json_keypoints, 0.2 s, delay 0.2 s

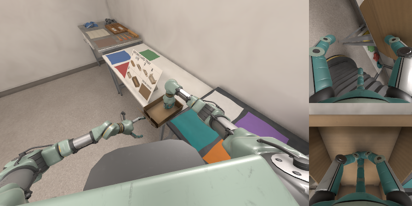R 560 -204 817, 1 -1 -100, -100 3 -1, 0, tips 0 -4 146, 4 4 146, -5 4 146. L 428 41 836, 34 -62 -71, 34 -62 71, 128, tips 0 70 147, 63 -36 147, -63 -36 146. Base. Head -10 52. Camera 95 -12 1501, 61 -11 -79, -17 -98 0
{"right": {"points": [559.7, -203.7, 936.7, 570.4, -204.7, 816.8, 550.4, -204.1, 816.6], "thumb": [0.0, -4.4, 145.5], "index": [4.5, 4.4, 145.8], "middle": [-5.5, 3.9, 145.7]}, "left": {"points": [387.3, 115.0, 921.1, 453.5, -5.1, 888.3, 403.1, 86.6, 784.0], "thumb": [0.0, 70.4, 146.9], "index": [62.8, -36.3, 146.7], "middle": [-62.9, -36.3, 146.3]}, "base": [0.0, 0.0, 0.000], "head": [-0.175, 0.908]}

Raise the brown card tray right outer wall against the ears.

{"right": {"points": [559.1, -203.0, 926.4, 589.7, -204.3, 806.4, 528.8, -202.6, 806.3], "thumb": [0.0, 21.4, 126.6], "index": [-27.7, -15.8, 114.4], "middle": [26.9, -15.2, 115.2]}, "left": {"points": [393.4, 106.7, 929.4, 453.4, -2.1, 883.6, 415.1, 67.3, 804.9], "thumb": [0.0, 53.8, 148.0], "index": [39.6, -23.1, 148.2], "middle": [-38.3, -22.3, 147.9]}, "base": [-0.1, -0.1, 0.000]}
